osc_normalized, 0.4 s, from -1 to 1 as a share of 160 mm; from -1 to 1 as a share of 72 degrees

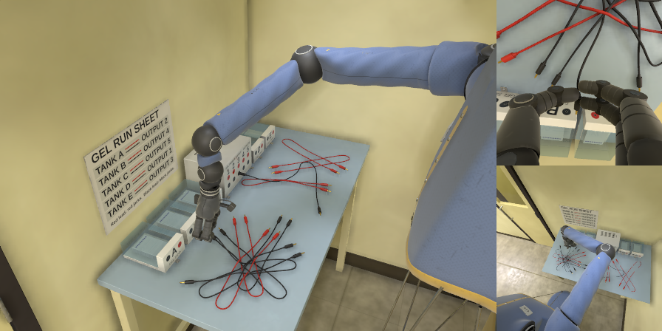R 777 55 73, 10 4 -99, -21 98 2, 0, tips 0 -12 159, 15 7 159, -15 12 160. Base. Camera 136 843 1016, 43 -71 -55, -86 -51 -2

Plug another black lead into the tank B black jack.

[0.107, -0.083, -0.176, -0.008, -0.019, -0.046, 1.00, 0.000, 0.000, 0.000, 0.000, 0.000, 0.000, 0.000, 0.000, 0.000, 0.000, -0.001, 0.000]
